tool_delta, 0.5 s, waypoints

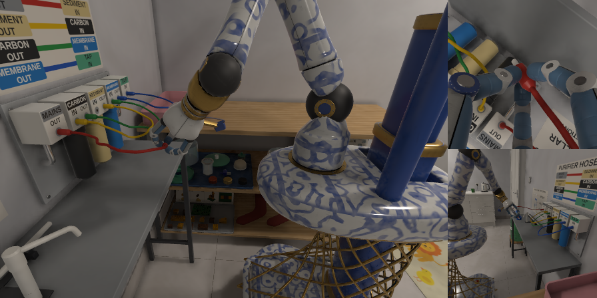R -143 257 520, -55 73 40, -26 31 -91, 9, tips 0 -9 145, 12 7 146, -12 7 146. Base. Camera 1226, 0 46 89, 100 -1 0

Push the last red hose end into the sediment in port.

R433463487508486435491t500507497i480495489m520494489 B500500500
